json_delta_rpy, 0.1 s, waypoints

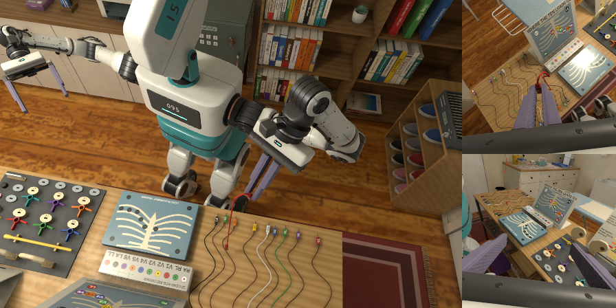R 309 -431 353, 42 79 -44, 88 -47 0, 128. L 345 377 511, 48 -14 -87, -28 -96 0, 11. Base. Camera 639 459 1145, -48 -24 -84, -47 88 2

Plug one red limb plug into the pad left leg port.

{"right": {"position": {"x": 0.1, "y": 0.6, "z": 0.1}}, "left": {"position": {"x": 0.2, "y": -0.1, "z": -0.2}, "rotation": {"roll": 0.2, "pitch": 0.6, "yaw": 0.6}, "grip": 0.00}, "base": {"forward": -0.3, "left": 0.0, "turn_left": 0.0}}
